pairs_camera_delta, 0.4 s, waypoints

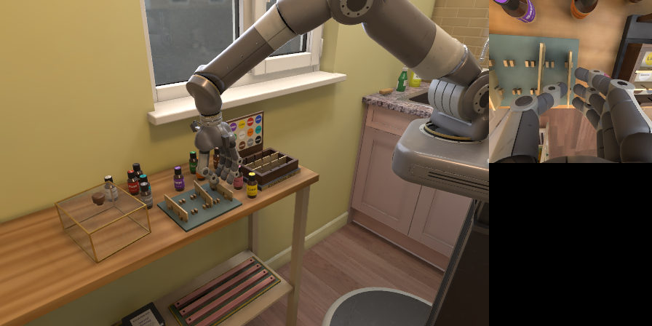R -76 39 966, 8 86 51, 75 -39 53, 9, tips 0 -17 176, 30 15 178, 0 15 178, -30 15 178. Base. Camera 543, -1 -89 -45

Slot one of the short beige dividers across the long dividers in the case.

position x=+0 y=+25 z=+13 grip=+1 thumb thumb_x=+0 thumb_y=+0 thumb_z=+0 index index_x=+0 index_y=+0 index_z=+0 middle middle_x=+0 middle_y=+0 middle_z=+0 ring ring_x=+0 ring_y=+0 ring_z=+0
